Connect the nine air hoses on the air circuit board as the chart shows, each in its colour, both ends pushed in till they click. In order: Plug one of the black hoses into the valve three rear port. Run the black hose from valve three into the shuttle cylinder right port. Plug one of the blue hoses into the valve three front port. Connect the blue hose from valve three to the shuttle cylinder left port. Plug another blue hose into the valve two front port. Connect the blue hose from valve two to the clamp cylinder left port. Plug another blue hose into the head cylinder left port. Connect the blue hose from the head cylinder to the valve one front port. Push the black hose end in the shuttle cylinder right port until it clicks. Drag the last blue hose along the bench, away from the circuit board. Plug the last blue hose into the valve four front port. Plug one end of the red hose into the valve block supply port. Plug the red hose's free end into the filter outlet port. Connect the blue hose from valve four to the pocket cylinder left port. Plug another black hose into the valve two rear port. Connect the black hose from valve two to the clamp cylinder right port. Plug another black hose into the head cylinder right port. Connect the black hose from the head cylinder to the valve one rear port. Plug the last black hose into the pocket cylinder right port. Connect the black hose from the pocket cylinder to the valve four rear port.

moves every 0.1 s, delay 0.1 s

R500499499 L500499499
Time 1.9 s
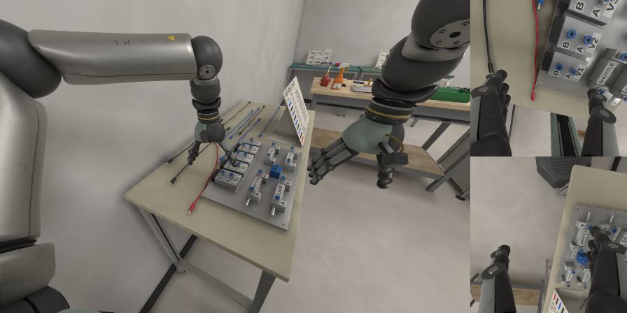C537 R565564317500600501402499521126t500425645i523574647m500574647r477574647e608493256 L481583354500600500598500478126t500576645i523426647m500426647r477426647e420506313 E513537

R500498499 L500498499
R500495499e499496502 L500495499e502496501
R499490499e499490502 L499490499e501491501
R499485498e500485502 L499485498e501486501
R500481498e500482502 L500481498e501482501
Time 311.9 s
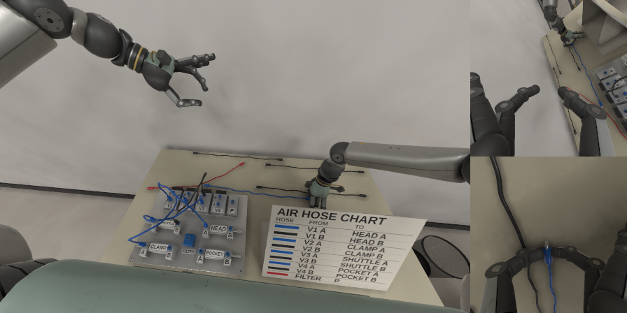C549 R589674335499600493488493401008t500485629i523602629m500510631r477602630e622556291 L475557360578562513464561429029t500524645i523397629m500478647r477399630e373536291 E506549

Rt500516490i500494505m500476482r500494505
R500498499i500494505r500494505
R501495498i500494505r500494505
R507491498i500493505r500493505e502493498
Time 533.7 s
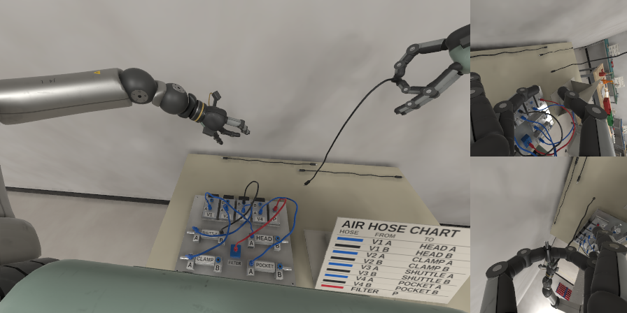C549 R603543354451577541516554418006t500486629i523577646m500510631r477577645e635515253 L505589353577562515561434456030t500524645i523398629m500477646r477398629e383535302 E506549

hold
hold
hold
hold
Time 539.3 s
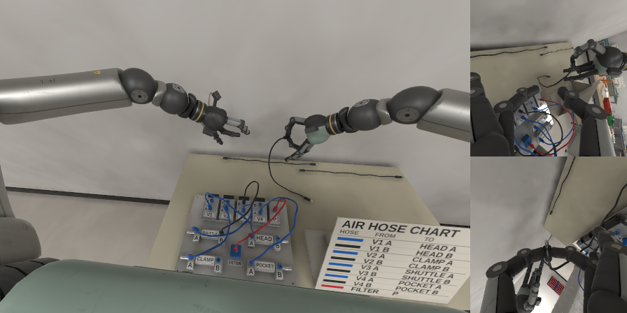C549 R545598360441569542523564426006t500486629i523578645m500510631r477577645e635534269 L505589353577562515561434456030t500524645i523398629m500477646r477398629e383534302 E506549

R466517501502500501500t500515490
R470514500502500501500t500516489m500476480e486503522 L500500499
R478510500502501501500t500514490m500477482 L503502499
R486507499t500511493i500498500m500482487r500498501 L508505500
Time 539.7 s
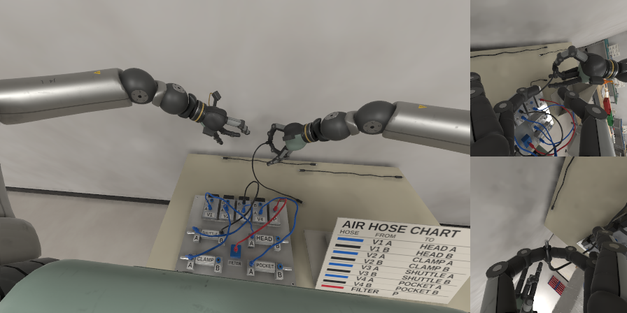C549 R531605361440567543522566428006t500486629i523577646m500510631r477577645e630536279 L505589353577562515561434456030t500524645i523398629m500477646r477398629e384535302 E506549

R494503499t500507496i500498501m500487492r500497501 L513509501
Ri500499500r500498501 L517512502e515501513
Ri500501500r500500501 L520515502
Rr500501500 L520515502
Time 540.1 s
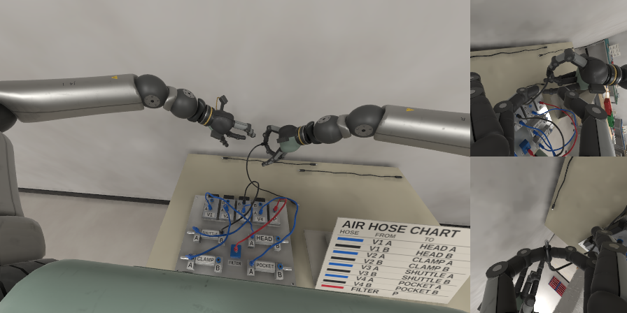C549 R529607361440567544521566428006t500486630i523575646m500510631r477575646e628537282 L511594354577562514561434456030t500524645i523398629m500477646r477398629e388535306 E506549

L519514502
L516512502
L512509501
Ri500501499r500501499 L507506499
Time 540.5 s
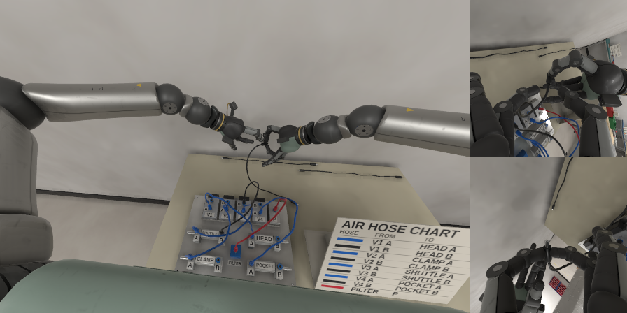C549 R529607361440567544521566428006t500486630i523576646m500510631r477576646e628537282 L519600355577562514561434456030t500524645i523398629m500477646r477398629e395538312 E506549

L503502499
hold
hold
hold
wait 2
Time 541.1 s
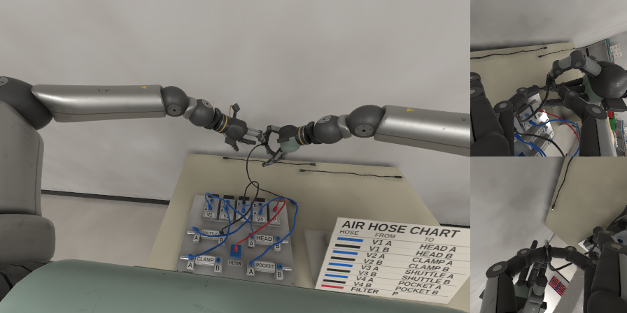C549 R529607361440567544521566428006t500486630i523577645m500510631r477577645e628537282 L521601356578562514561434456030t500524645i523398629m500477646r477398629e396539313 E506549

R500499499
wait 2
L503502500
L506505500
L509508501
L510508501
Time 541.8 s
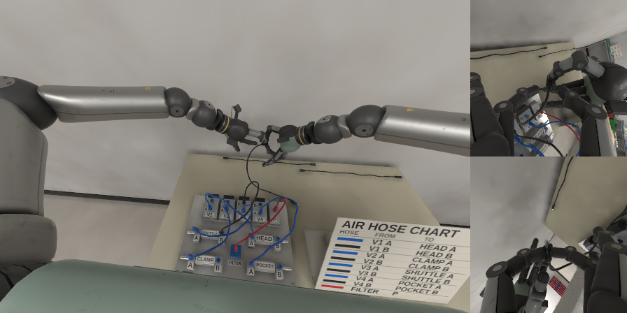C549 R529607361440567544521566428006t500486630i523577645m500510631r477577645e628537282 L523602356578562514561434456030t500524645i523398629m500477646r477398629e398539314 E506549

L508507500
L505504500
L502501499
hold
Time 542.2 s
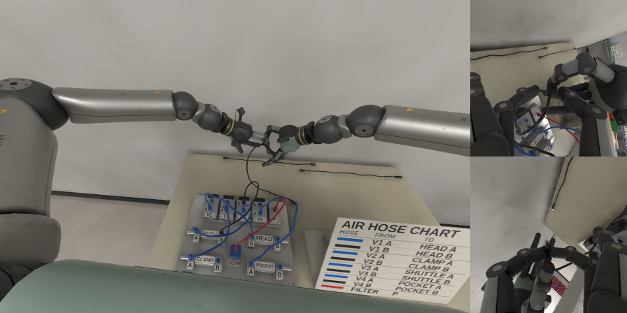C549 R529607361440567544521566428006t500486630i523577645m500510631r477577645e628537281 L526605357578562514561434456030t500524645i523398629m500477646r477398629e401541316 E506549

Lt500498500m500501500
Lt500495500m500504500
hold
Lt500495500m500504500
Lt500495500m500504500
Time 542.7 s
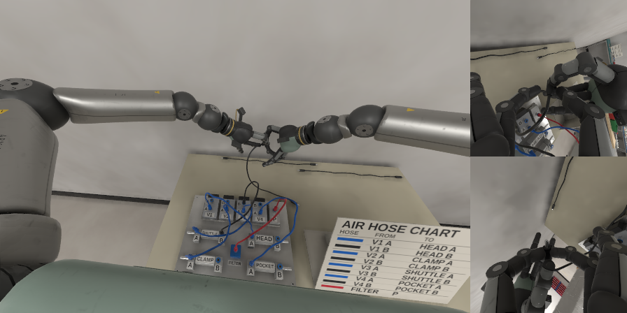C549 R529607361440567544521566428006t500486630i523577645m500510631r477577645e628537281 L526605357578561514561434456022t500520645i523398629m500480646r477398629e401541316 E506549

Lt500495500m500504500
Lt500495500m500504500
Lt500495500m500504500
Lt500500499m500504500
Lt500501499m500504500
Lm500504500
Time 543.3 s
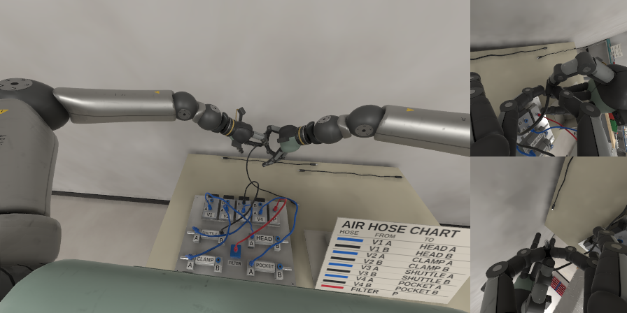C549 R529607361440567544521566428006t500486630i523577645m500510631r477577645e628537282 L526605357578561514561434456012t500516645i523398629m500486646r477398629e401541316 E506549

Lm500505500
Lm500501500
L500499499t500493498i500502502m500509496r500502502
Lt500487495i500506505m500517491r500504504
Lt500483493m500523488r500506505
Li500506505m500522488r500506505
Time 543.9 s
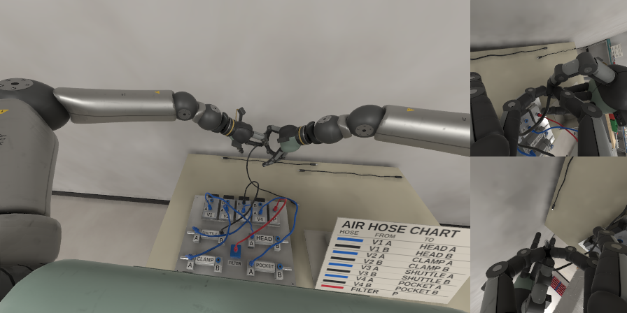C549 R529607361440567544521566428006t500486630i523577645m500510631r477577645e628537281 L526605357578562514561434456008t500516644i523399631m500490646r477399630e401541316 E506549

Rt500506496m500490494 Lt500484493i500506505m500523488r500506505
Rt500502499m500497498 Li500506505r500507505
Rt500499500m500501500 Li500507505r500507505
Lr500507504
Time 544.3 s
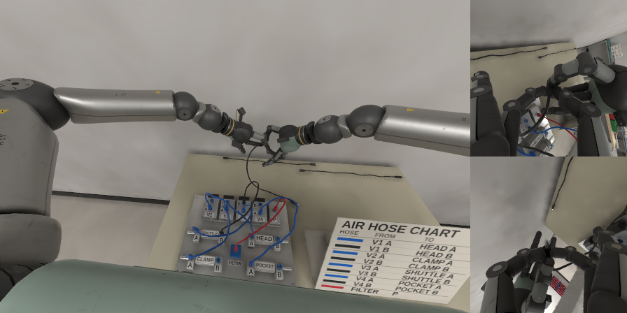C549 R529607361440567544521566428006t500486630i523577645m500510631r477577645e628537281 L526605357578561514561434456007t500515644i523406637m500490646r477406636e401541316 E506549

Rt500499500m500501500 Lr500507504
Rt500498500m500501500 Li500502501r500507504
Rt500496500i500503499m500504500r500503499 Li500503501r500507504
Rt500492500i500510495m500508500r500510495
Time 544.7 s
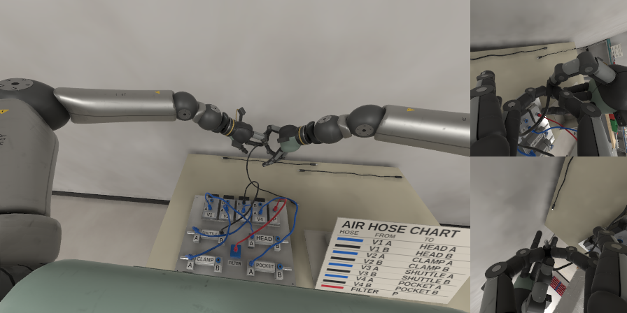C549 R529607361440567544521566428008t500485630i523577645m500511631r477577645e628537281 L526605357577562514561434456007t500514644i523411640m500490646r477414641e401541316 E506549

Rt500490499i500517491m500510499r500514493 Li500504502r500504502
Ri500516490m500509499r500514492 Li500506503
Rt500496500i500515490m500506500r500513492 Li500507503
Rt500499500i500510492r500511492
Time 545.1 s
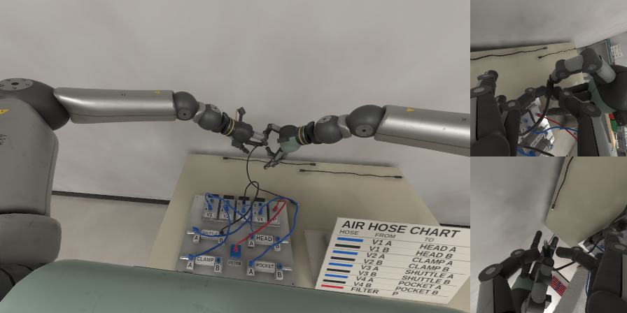C549 R529607361440567544521566428026t500477629i523592638m500520630r477590639e628537281 L526605357578561515561434456007t500514644i523416642m500490646r477420644e401541316 E506549

Rr500509493 Li500504502r500502501
Ri500502498
hold
R500499499i500502498
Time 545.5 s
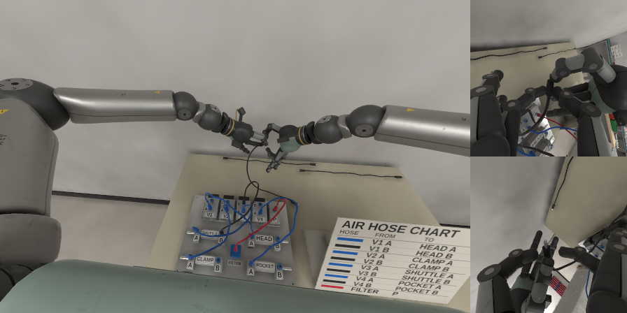C549 R529607361440567544521566428030t500475629i523599633m500523631r477601630e628537281 L526605357578561515561434456007t500514644i523422645m500490646r477421645e401541316 E506549

Ri500503498r500501499
hold
R501500499i500504496
R505501502i500503497
R510502505500499500500
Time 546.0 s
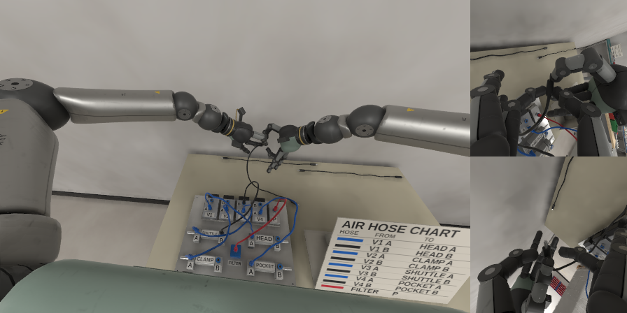C549 R529607361440567544521566428030t500475629i523600631m500523631r477602629e628537281 L526605357578561515561434456007t500514644i523422645m500490646r477422645e401541316 E506549

R517501508
R522497508501498500500 L499499500
R522483504501496500500 L498495503
R519467498501494500500 L495490509
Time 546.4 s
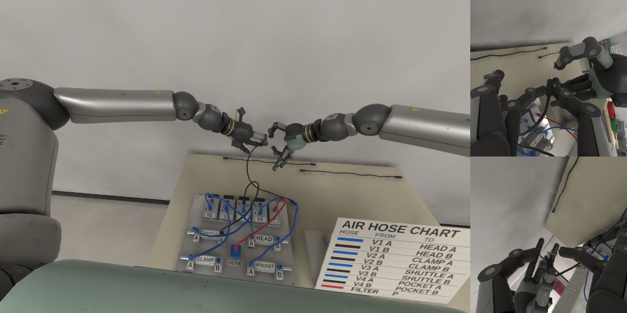C549 R536607364439566543522567429030t500475629i523602629m500523631r477602629e630538279 L526605357578561514561434456007t500514644i523422645m500490646r477422645e401541316 E506549

R514452491502492500500 L491482519
R510444486502490500500e505479483 L487475527
R508440484502489500500 L484474529501501503500
R508440484501490501500 L482477527503502508500
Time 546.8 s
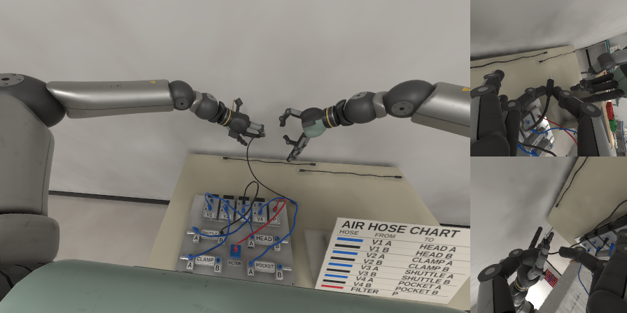C549 R543589362434565538530569434030t500475629i523602629m500523631r477602629e634532271 L523599365578561515561434456007t500514644i523422645m500490646r477422645e401538316 E506549

R509445485501491502500 L484486515506503514500
R509450488501491503500 L487494503508505519500
R506461490501493503500 L488500495510506524500e528461499
R503476493500496502500 L488503492511506526500
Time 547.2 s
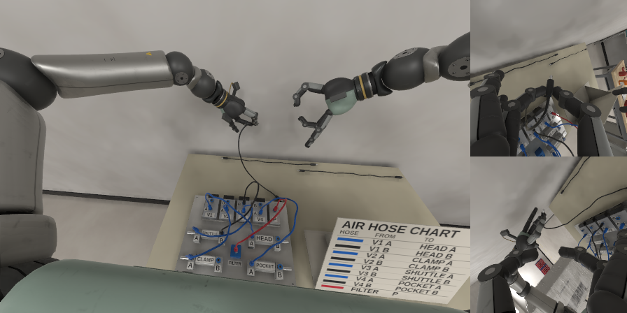C549 R547565355428563530537571440030t500475629i523602629m500523631r477602629e636526264 L516593372565574516569450448007t500514644i523422645m500490646r477422645e406527316 E506549

R501488496500498501500 L486506489510505527500
L486509487508504526500
L484513484502501524500
L482519479494496521500
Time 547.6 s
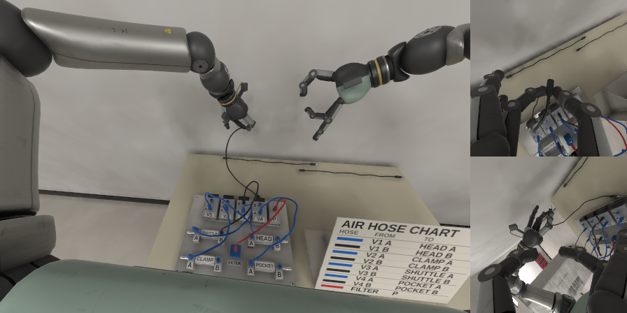C549 R548559354426561527538572442030t500475629i523602629m500523631r477602629e635525263 L510596370539589523577482438007t500514644i523422645m500490646r477422645e419512315 E506549

R498499499 L481525474487490517500
L481530471482486515500
L481532472480485513500
L483532473479484511500
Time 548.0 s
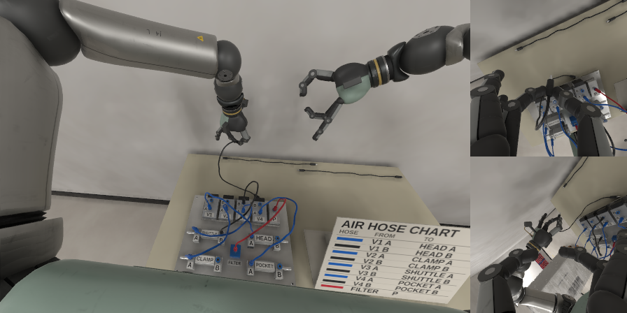C549 R548559354426561527538572441030t500475629i523602629m500523631r477602629e635525264 L501607359507599510586499449007t500514644i523422645m500490646r477422645e432510317 E506549

L485533473478484509500
L487533473477485508500
L489534472478488508500
L492535469480491506500
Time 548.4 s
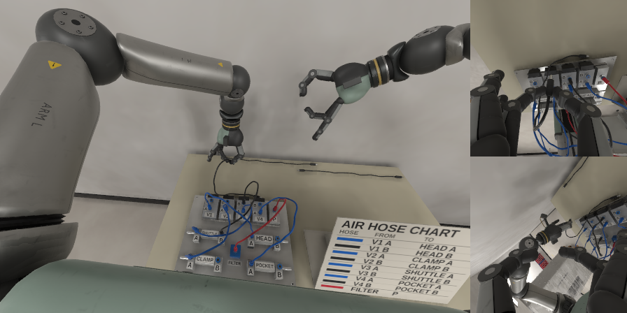C549 R548559354426561527538572441030t500475629i523602629m500523631r477602629e635525263 L494621346494597477596499471007t500514644i523422645m500490646r477422645e441521322 E506549

L494535466485494504500
L493534465491497503500
L493530470496499501500
L495525476
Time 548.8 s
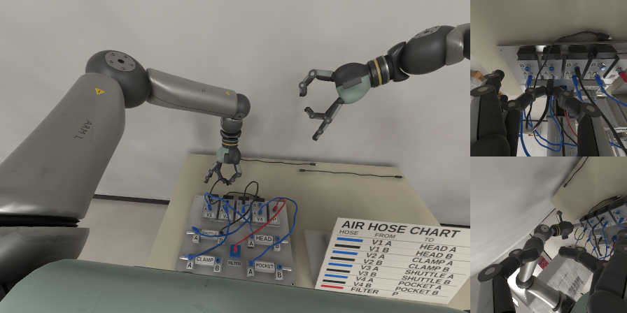C549 R548559354426561527538572441030t500475629i523602629m500523631r477602629e635525263 L492636332490589455598501480007t500514644i523422645m500490646r477422645e444534325 E506549

L496517484
L498510492
L499505497
hold
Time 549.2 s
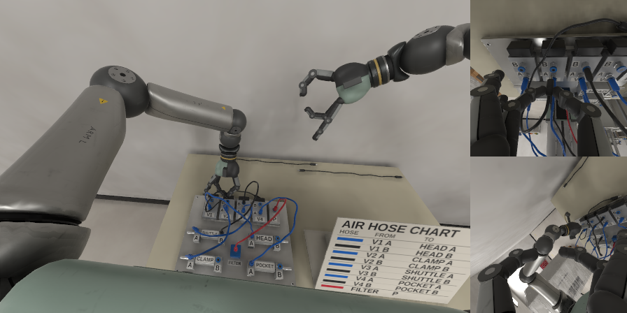C549 R548559354426561527538572442030t500475629i523602629m500523631r477602629e635525263 L491645325491588454598500481007t500514644i523422645m500490646r477422645e441539327 E506549

hold
hold
hold
hold
hold
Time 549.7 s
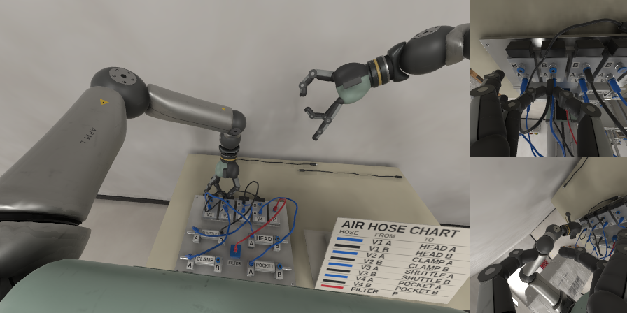C549 R548559354426561527538572441030t500475629i523602629m500523631r477602629e635525263 L491645325491588454598500481007t500514644i523422645m500490646r477422645e440540326 E506549

R498499498
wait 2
R498499499
hold
L499500499
L500501498500500501500
L501503496501500503500
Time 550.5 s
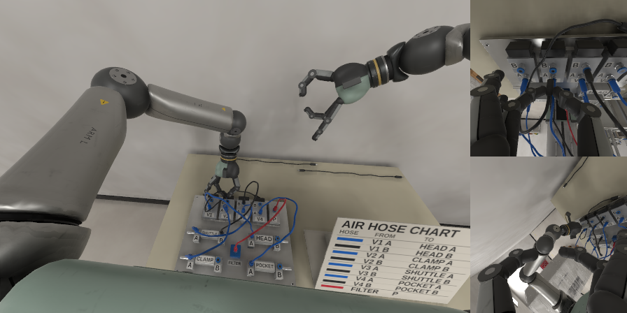C549 R547559354426561527538572441030t500475629i523602629m500523631r477602629e635525263 L491645325491588454598500481007t500514644i523422645m500490646r477422645e441540327 E506549

L502505495501500504500
L502506495501500503500
L501505497501500502500
L500502498
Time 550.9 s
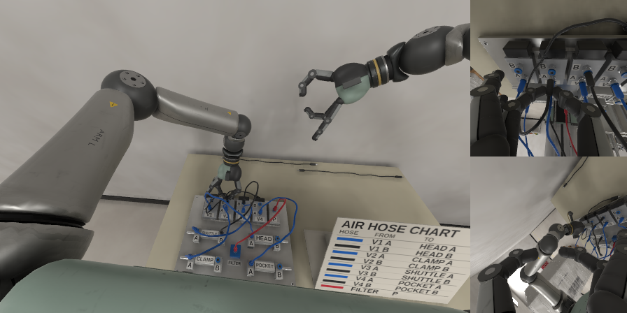C549 R547559354426561527538572441030t500475629i523602629m500523631r477602629e635525263 L492648324486588455598505481007t500514644i523422645m500490646r477422645e444541327 E506549

L499500498
hold
hold
hold
L500501498
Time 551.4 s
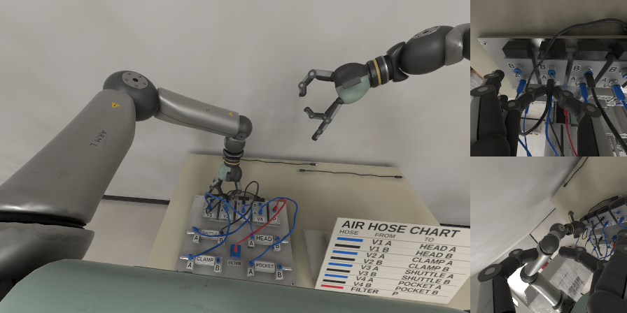C549 R547559354426561527538572441030t500475629i523602629m500523631r477602629e635525263 L492648324486588455598506481007t500514644i523422645m500490646r477422645e445541327 E506549

L500503498
L499504498
L498504499
L499504499
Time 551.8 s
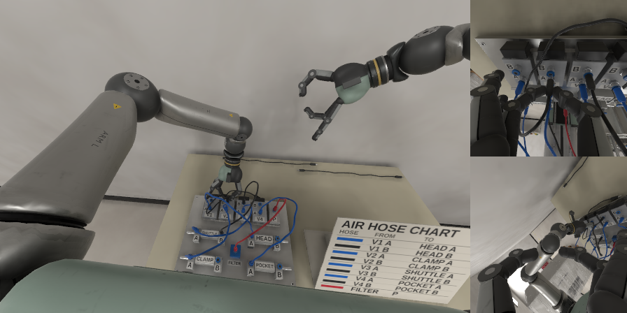C549 R547559354426561527538572441030t500475629i523602629m500523631r477602629e635525263 L492649323486588455598506481007t500514644i523422645m500490646r477422645e445542327 E506549

L499503499
hold
hold
hold
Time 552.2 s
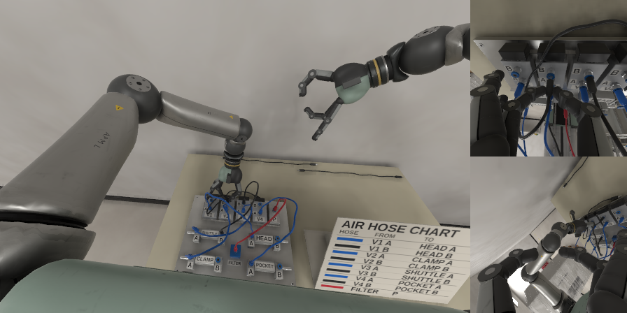C549 R547559354426561527538572441030t500475629i523602629m500523631r477602629e635525263 L492651323486588455598506481006t500514644i523422645m500490646r477422645e446543327 E506549

Lt500482492m500527485
Lt500477488m500534478
L499502499t500476487m500535477
L499503499m500536477
L499506499
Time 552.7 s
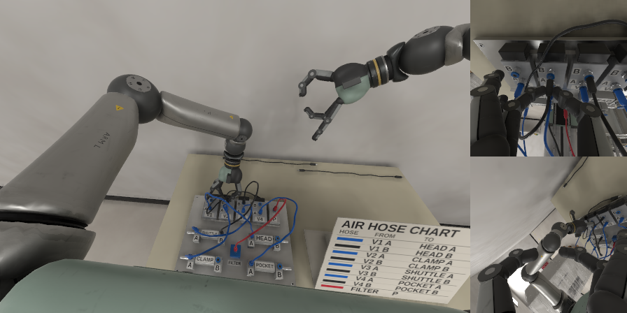C549 R547559354426561527538572441030t500475629i523602629m500523631r477602629e635525263 L492651323486588455598506481006t500514644i523422645m500490646r477422645e446543327 E506549

L499508499t500477488
L499509499
L499510499
L499509499
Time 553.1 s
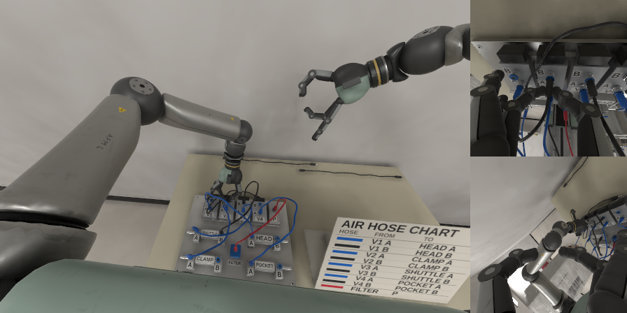C549 R547559354426561527538572442030t500475629i523602629m500523631r477602629e635525264 L492653324486588455598506481006t500513643i523422645m500490646r477422645e447545327 E506549

hold
L499504499
L499502499
L499500498
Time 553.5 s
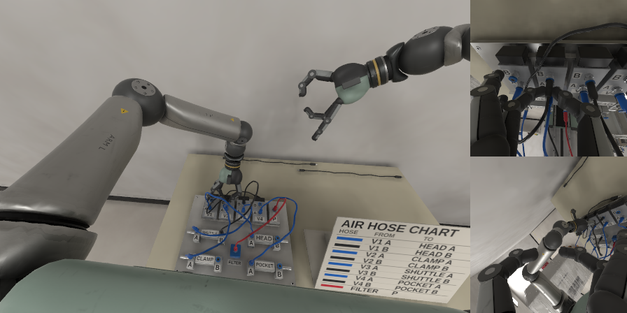C549 R547559354426561527538572441030t500475629i523602629m500523631r477602629e635525264 L492653324486588455598506480005t500513643i523422645m500490646r477422645e447545327 E506549

L499498498
hold
hold
hold
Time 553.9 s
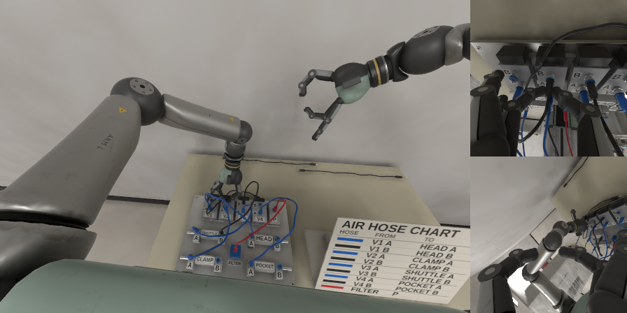C549 R547559354426561527538572441030t500475629i523602629m500523631r477602629e635525263 L492653323486588455598506481006t500513643i523422645m500490646r477422645e447545327 E506549

hold
L499499499t500488495m500520490
Lt500501500m500501500
Lm500499500
hold
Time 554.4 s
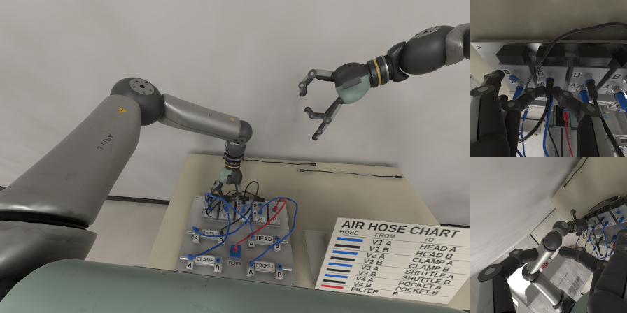C549 R547559354426561527538572441030t500475629i523602629m500523631r477602629e635525263 L492653323486588455598506481008t500514644i523422645m500488646r477422645e446545327 E506549

Lt500500499
Lt500501500m500500499
Lt500505500i500498499m500496500r500498499
Lt500508501i500487493m500492500r500487493
Li500484491r500483490
Lt500504501i500484490m500496500r500483489
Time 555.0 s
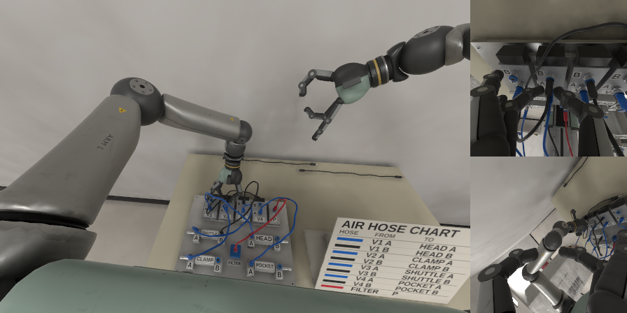C549 R547559354426561527538572441030t500475629i523602629m500523631r477602629e635525263 L492653323486588455598506481016t500518644i523420644m500484646r477419644e446545327 E506549

L499499500t500501500i500487491r500487490
L499497503i500490492
L500494509t500499500i500493494r500494495
L501491515
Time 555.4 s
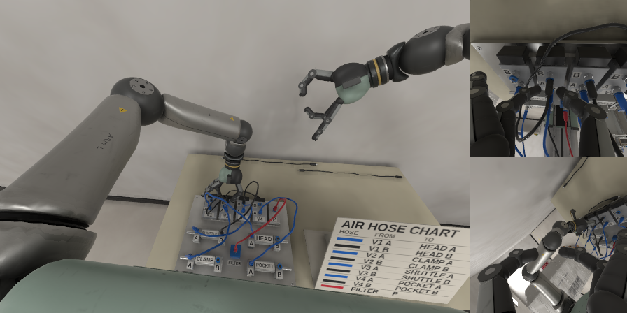C549 R547559354426561527538572441030t500475629i523602629m500523631r477602629e635525263 L492652324486588455598506481024t500522644i523402633m500480646r477401632e447545327 E506549

L501486519
L499480524
L497474525
L496467524i500499500
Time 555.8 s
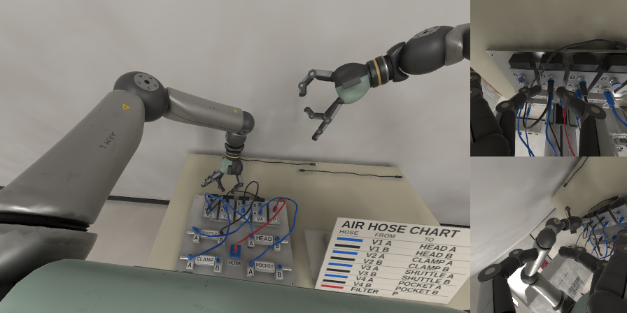C549 R547559354426561527538572441030t500475629i523602629m500523631r477602629e635525263 L493647333486588455598506481024t500521644i523398629m500480646r477397629e451541326 E506549

L497457518e513472493
L498447509e512459489
L499439503e509453485
L499436499e510453481
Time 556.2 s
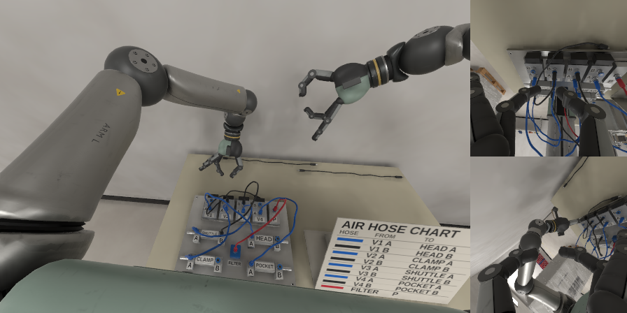C549 R547559354426561527538572441030t500475629i523602629m500523631r477602629e635525263 L492629341486588456598506481024t500521644i523397629m500480646r477397629e454528323 E506549

L499434498e513453476
L499436498e517455472
L499445499
L499462498
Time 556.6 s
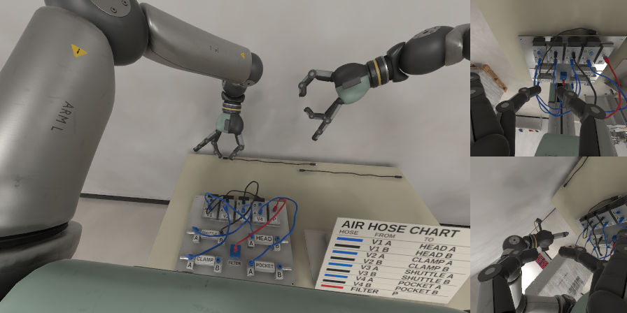C549 R547559354426561527538572441030t500475629i523602629m500523631r477602629e635525263 L492601342486589456598506481024t500521644i523397629m500480646r477397629e458506313 E506549

L499478498
L498491499
hold
hold
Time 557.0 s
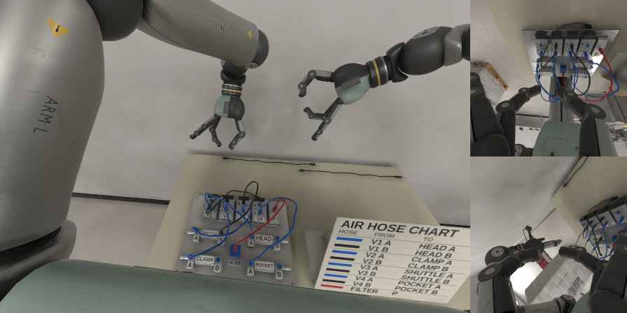C549 R547559354426561527538572441030t500475629i523602629m500523631r477602629e635525264 L492590342485588456598506481024t500521644i523397629m500480646r477397629e462500308 E506549

hold
hold
hold
L498500497
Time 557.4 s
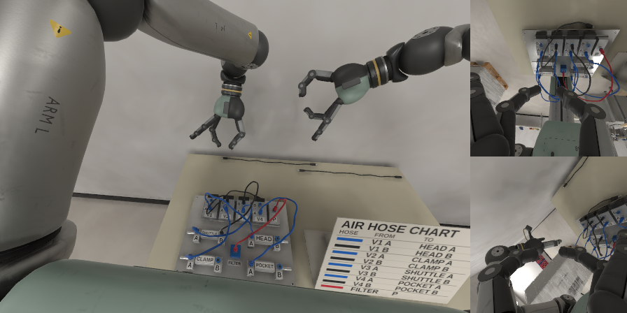C549 R547559354426561527538572441030t500475629i523602629m500523631r477602629e635525263 L492590342485588455598506481024t500521644i523397629m500480646r477397629e462500308 E506549

hold
hold
hold
hold
L500506498501502499500
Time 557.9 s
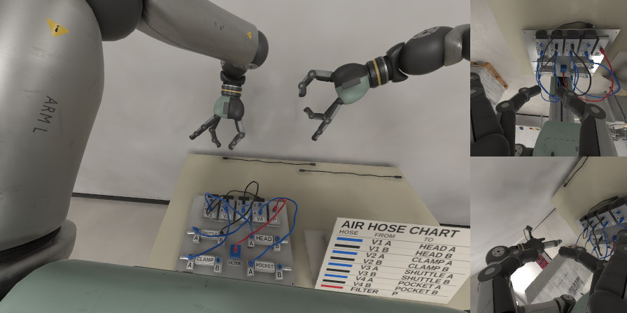C549 R547559354426561527538572441030t500475629i523602629m500523631r477602629e635525263 L492590341485588455598506481024t500521644i523397629m500480646r477397629e462500308 E506549

L501515499501505497500
L503528500501510495500
L505540501502514494500
L506548501503515492500
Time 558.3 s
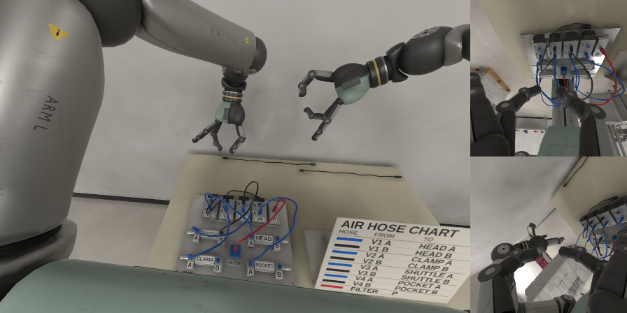C549 R547559354426561527538572441030t500475629i523602629m500523631r477602629e635525264 L493597342485589457596503473024t500521644i523397629m500480646r477397629e459503311 E506549

L507551501504515490500e484531520
Re498496501 L507552501505513488500e479535521
L506551501506511488500e480533518
L505550500506510489500
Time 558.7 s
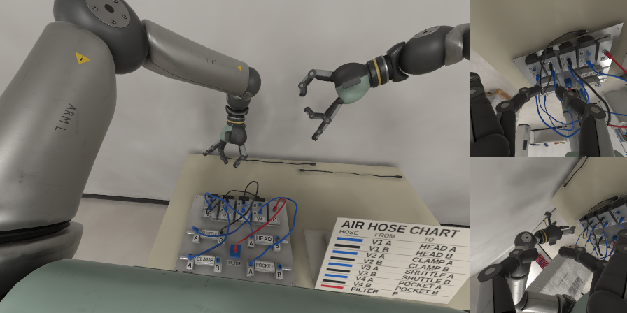C549 R547559354426561527538572441030t500475629i523602629m500523631r477602629e635524263 L496619342489593464588492452024t500521644i523397629m500480646r477397629e452515318 E506549

L505548500506507490500e485532513
L503543500505504493500e487535512
L501538500503502496500
L500532500
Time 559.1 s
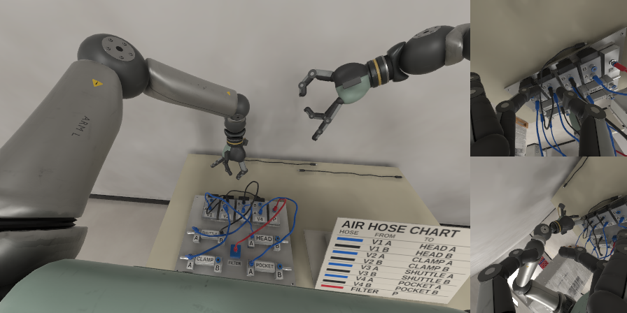C549 R547559354426561527538572441030t500475629i523602629m500523631r477602629e635524263 L499640343499596472580484442023t500521644i523397629m500480646r477397629e446528324 E506549

L499527499501500499500
L498518498
L498511499
hold
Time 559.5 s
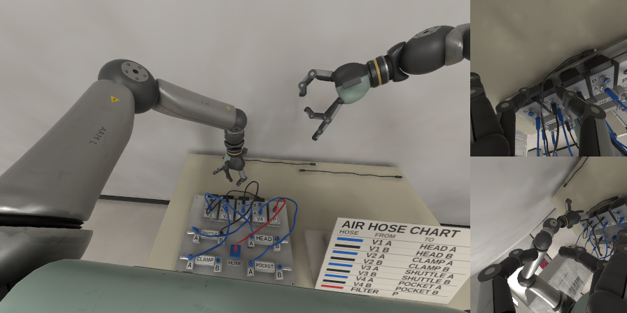C549 R547559354426561527538572441030t500475629i523602629m500523631r477602629e635524263 L500651343500596473579483441023t500521644i523397629m500480646r477397629e447537326 E506549

L499501499
hold
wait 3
L499498500
hold
